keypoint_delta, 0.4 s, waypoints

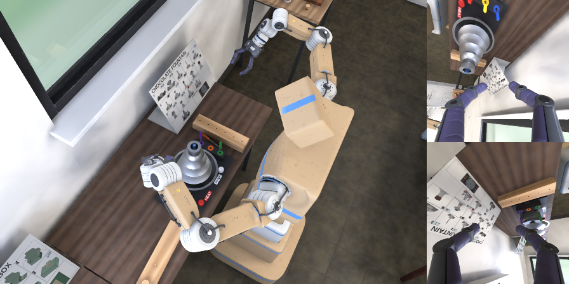R 186 1342 1205, -55 77 -33, 52 0 -86, 65, tips 0 -41 146, 0 41 147. L -138 1202 621, -1 77 64, -100 0 -1, 39, tips 0 28 146, 0 -28 147. Base. Camera 1647, 4 87 50, 100 -5 0

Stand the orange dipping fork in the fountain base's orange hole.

R500499498497500504502500496t500500500i500500500 L500500498504500500495500500t500500500i500500500 B535606497
